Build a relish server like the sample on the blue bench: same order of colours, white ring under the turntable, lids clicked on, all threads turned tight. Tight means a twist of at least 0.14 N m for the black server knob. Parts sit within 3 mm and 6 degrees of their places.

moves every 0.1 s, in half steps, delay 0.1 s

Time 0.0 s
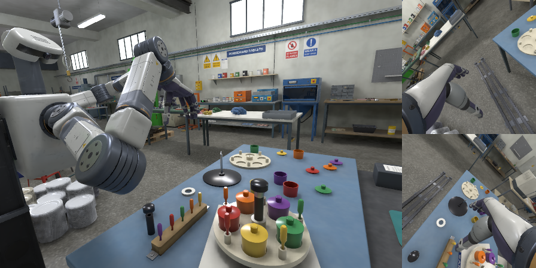C513 R479524414500600500557500582096t515488623i521606624m504606625r487607622l472604602e456534337 L450521527500600500443500418096t515512623i521394624m504394625r487393622l472396602e360502526

hold
Lm500502500
Li498500500m500519499r500511501l500502501
Li496500500m500544485r500542494l502524507
Li495500500m501555462r502564467l506554496
Lm502542456r503552448l507561468
Li498500500m502518468r502524456l504538454
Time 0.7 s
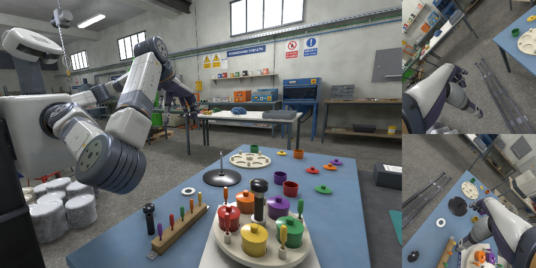C513 R479524414500600500557500582096t515488623i521606624m504606625r487607622l472604602e456534337 L450521527500600500443500418076t515512623i517395624m505447600r488449603l476437606e360502526

Lm501504487l502512463
Lm501501494r500500495l500500483
Lm500500496r500499495l501500494
Rm500498500 Lr500499496
Ri498500500m500481499r500489501l500498501
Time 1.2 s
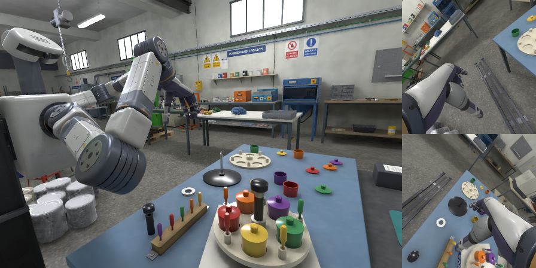C513 R479524414500600500557500582096t515488623i521606624m504606625r487607622l472604602e456534337 L450521527500600500443500418072t515512623i516395624m506456575r490460568l479461560e360502526

Ri496500500m500456485r500458494l502476507
Ri495500500m502445462r502436467l506446496
Rm502458456r503449447l507439468
Ri498500500m502482468r502476456l504462454
Rl502488463
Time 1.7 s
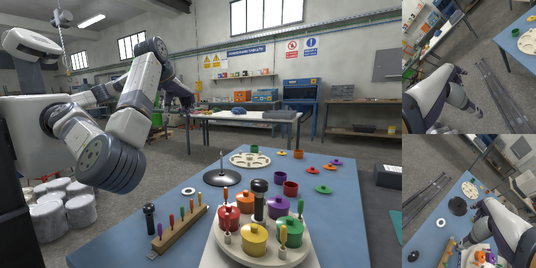C513 R479524414500600500557500582071t515488623i516604624m506544582r490540574l478538577e456534337 L450521527500600500443500418072t515512623i516394624m506456575r490460567l479461559e360502526

Rm500499494l500500483
Rm500500496r500501495l501500494
Rr500500498 B501500499
Rr500500498 B502500495
Rr500500499 B504500489
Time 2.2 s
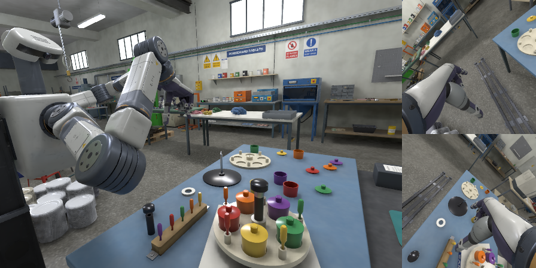C513 R479524414500600500557500582072t515488623i516605624m506544575r490540568l479539560e456534337 L450521527500600500443500418072t515512623i515394624m506456575r490460567l479461559e360502526

B507500483
B510500478
B513500473
B515501468
B518502463
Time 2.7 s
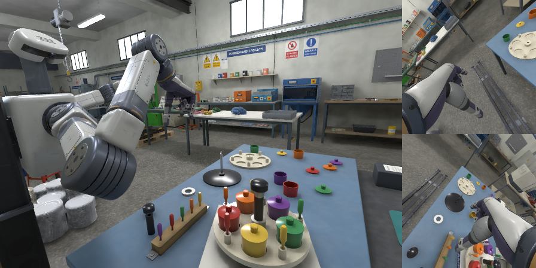C513 R482524407500600500564500577072t515488623i516605624m506544575r490540567l479539559e453534332 L462521522500600500436500423072t515512623i515394624m506456575r490460567l479461559e370502528

B521502458
B524503453
B527504449
B530506445
B534508440
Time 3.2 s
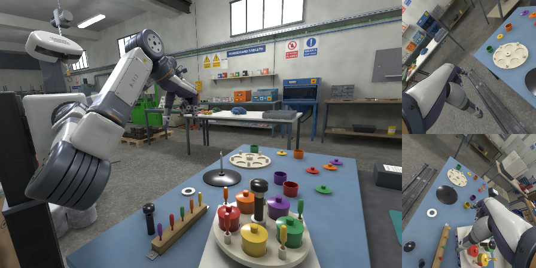C513 R485524394500600500576500565072t515488623i516605624m506544575r490540567l479539559e444534326 L485521511500600500424500435072t515512623i515394624m506456575r490460567l479461559e395502533

B538510436
B540514433
B543517429
B544520427
B545524425
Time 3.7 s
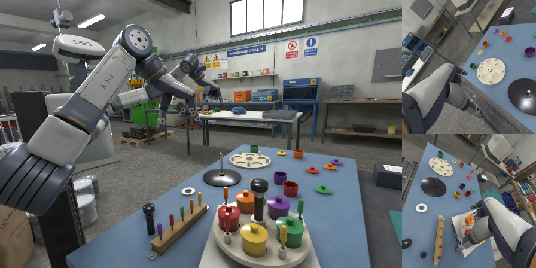C513 R484524381500600500590500543072t515488623i516605624m506544575r490540567l479539559e428534324 L514521494500600500410500457072t515512623i515394624m506456575r490460567l479461559e432502537

B547528422
B548533419
B547537418
B547541416
B546545415
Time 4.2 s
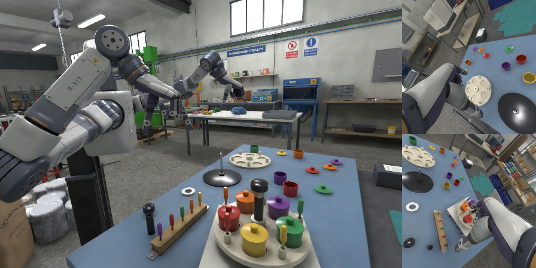C513 R476524375500600500599500514072t515488623i516605624m506544575r490540567l479539559e406534336 L539521473500600500401500486072t515512623i515394624m506456575r490460567l479461559e472502538

B543549415
B539551415
B536553414
B531555415
B527556416
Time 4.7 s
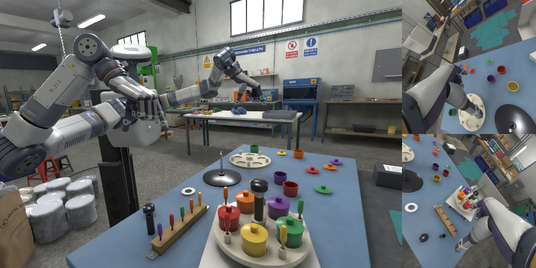C513 R459524379500600500598500482072t515488623i516605624m506544575r490540567l479539559e381534365 L550521452500600500402500518072t515512623i515394624m506456575r490460567l479461559e509502534

B524556417
B519556418
B514554420
B511551423
B507549424
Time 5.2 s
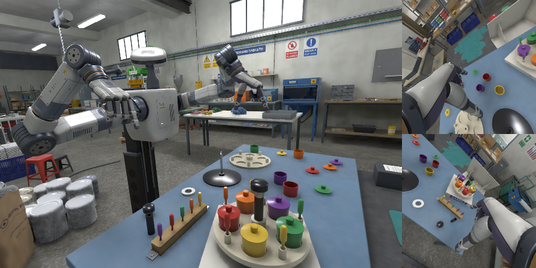C513 R436524396500600500588500452072t515488623i516605624m506544575r490540567l479539559e358534405 L545521437500600500412500548072t515512623i515394624m506456575r490460567l479461559e533502527

B503545428
B501542431
B499538435
B497535438
B496532442
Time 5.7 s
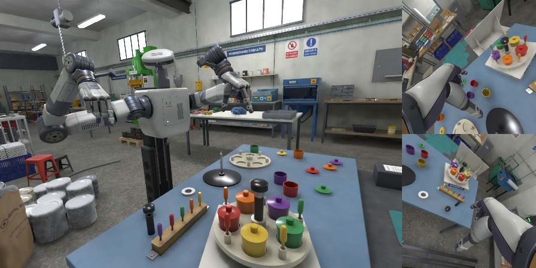C513 R411524418500600500570500429072t515488623i516605624m506544575r490540567l479539559e339534455 L527521427500600500430500571072t515512623i515394624m506456575r490460567l479461559e543502515

B495528445
B494524451
B495521454
B495518459
B495514465
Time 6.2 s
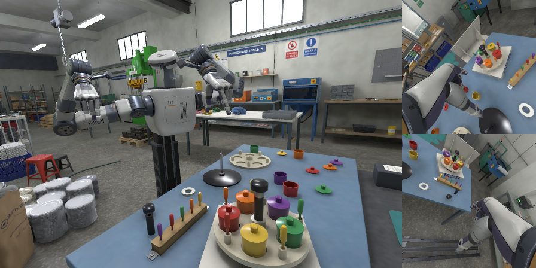C513 R396524435500600500557500418072t515488623i516605624m506544575r490540567l479539559e332534481 L511521423500600500443500582072t515512623i515394624m506456575r490460567l479461559e542502508

B495512470
B496509475
B497507480
B498505485
B498504490
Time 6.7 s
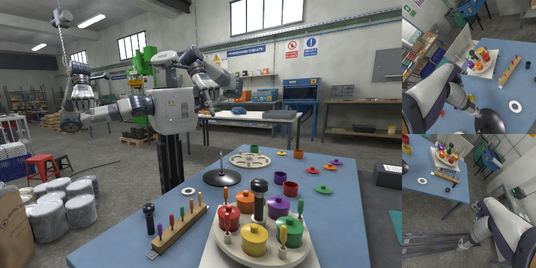C513 R386524445500600500549500413072t515488623i516605624m506544575r490540567l479539559e327534499 L501521422500600500451500587072t515512623i515394624m506456575r490460567l479461559e539502503

hold
hold
hold
hold
L523510506
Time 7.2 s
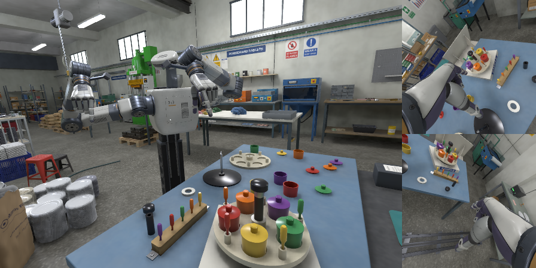C513 R386524446500600500548500412072t515488623i516605624m506544575r490540567l479539559e326534502 L499521422500600500452500588072t515512623i515394624m506456575r490460567l479461559e539502503

L549520516
L575530522
L589536525
L593538527
L592536528e573526549
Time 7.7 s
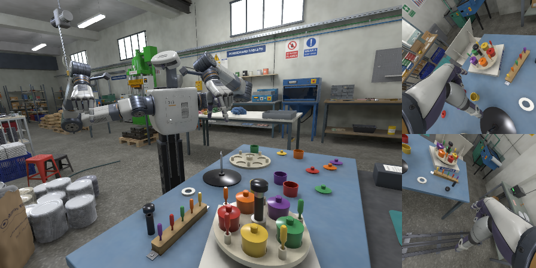C513 R386524447500600500548500412072t515488623i516605624m506544575r490540567l479539559e326534502 L516528427500600500452500588072t515512623i515394624m506456575r490460567l479461559e552508508

L592538528
L592538528
L593538527
L593538527
L589536525
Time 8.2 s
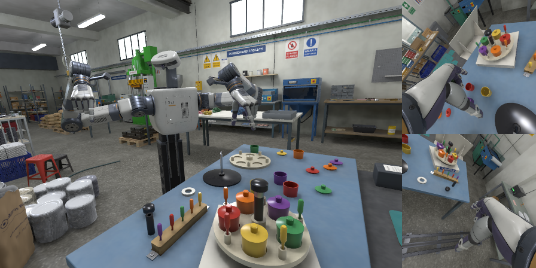C513 R386524447500600500548500412072t515488623i516605624m506544575r490540567l479539559e326534502 L540538434500600500452500588072t515512623i515394624m506456575r490460567l479461559e569516521

L583534525
L563524519e529512541
L541518513
L521510507
L511506503
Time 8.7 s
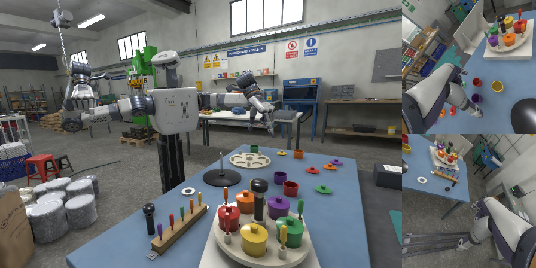C513 R386524447500600500548500412072t515488623i516605624m506544575r490540567l479539559e326534502 L557545439500600500452500588072t515512623i515394624m506456575r490460567l479461559e578521533

L506502500
hold
hold
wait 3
R500502497500500497500
R500504497500502497500
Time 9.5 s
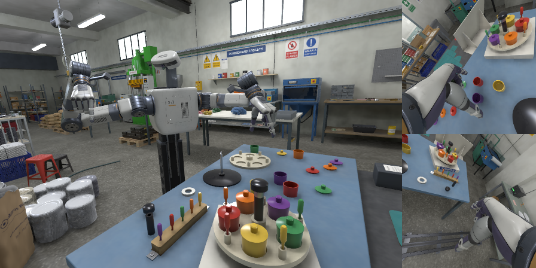C513 R386524446500600500548500412072t515488623i516605624m506544575r490540567l479539559e326534502 L558545439500600500452500588072t515512623i515394624m506456575r490460567l479461559e579522534

R499504496501502496500e503510497
R500506494503502494500e504514493
R500506492502504493500e503514497
R502508490502504493500e504516496
R503510489503504492500e504516496
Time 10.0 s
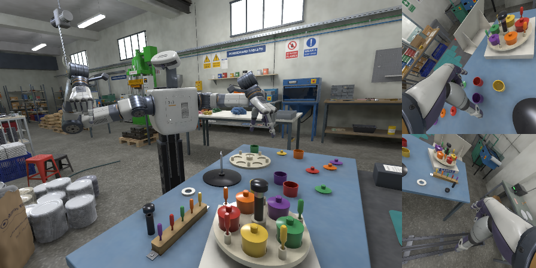C513 R386526445505600501546499411072t515488623i516605624m506544575r490540567l479539559e327536502 L558545439500600500452500588072t515512623i515394624m506456575r490460567l479461559e579522534

R504510487503504489500e507520493
R506512486503504489500e507522493
R507512485503504489500e510526487
R510514482504504487500e510528487
R514514480504504485500e513528485
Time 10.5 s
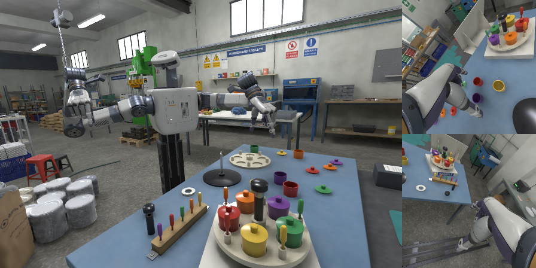C513 R387528442514599504542497409072t515488623i516605624m506544575r490540567l479539559e329542500 L558545439500600500452500588072t515512623i515394624m506456575r490460567l479461559e579522534

R517516480504504485500e516530485
R522516479504504485500e517530480
R524514476504502485500e520530478
R530514474504500485500e522530473
R536512474504500485500e524528471
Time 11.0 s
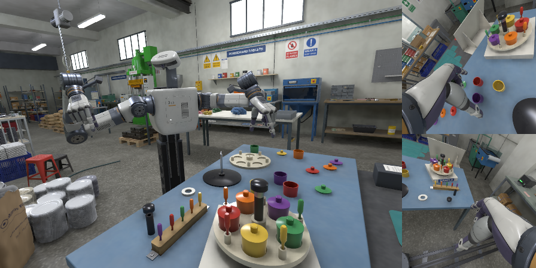C513 R393532436528596507539496408072t515488623i516605624m506544575r490540567l479539559e333549495 L558545439500600500452500588072t515512623i515394624m506456575r490460567l479461559e579522534

R541512474506500483500e527528468
R547508474504498485500e530524462
R551506475504496487500e533522459
R557504475504496487500e536518457
R563500475504494487500e537514455
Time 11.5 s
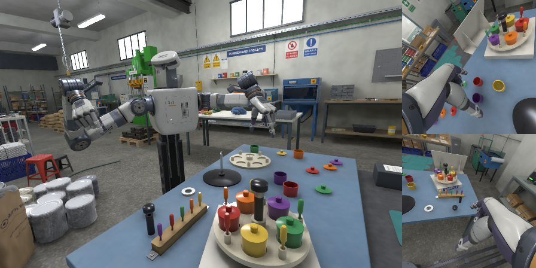C513 R405535430540591513540495408072t515488623i516605624m506544575r490540567l479539559e340556486 L558545439500600500452500588072t515512623i515394624m506456575r490460567l479461559e579522534

R568496476503494489500e540510453
R575498480504494490500e545508451
R581506486507494496500e545504451
R588512493508492500500e545500451
R589512497507492502500e542492454 L500500500
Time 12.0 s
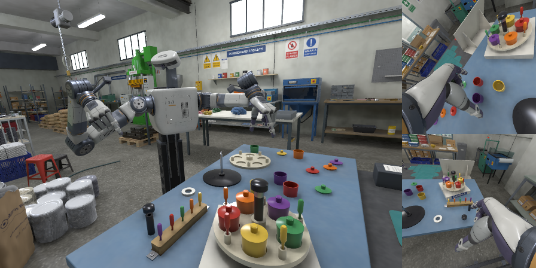C513 R423535424546586520545496411072t515488623i516605624m506544575r490540567l479539559e351558473 L558545439500600500452500588072t515512623i515394624m506456575r490460567l479461559e579522534

R589512503506492503500e543492455
R588510507503494506500e546486455
R586508508503494509500e545480457
R583508511501494510500e543474458
R580508514498494510500e540470461
